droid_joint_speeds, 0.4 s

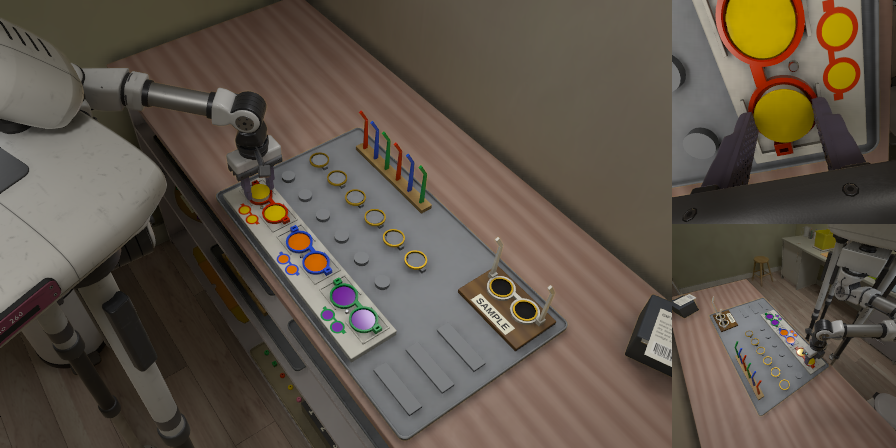R joints -69 99 94 130 85 81 49, 609 27 46, 0 0 -100, -94 33 0, 46. Torso joints 606. Base. Camera -111 -735 1134, 52 39 -76, 59 -81 -1

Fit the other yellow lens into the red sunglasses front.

[0.00, -0.01, 0.03, 0.00, 0.03, -0.01, 0.00, 0.45, 0.000, 0.000, 0.000, 0.000]
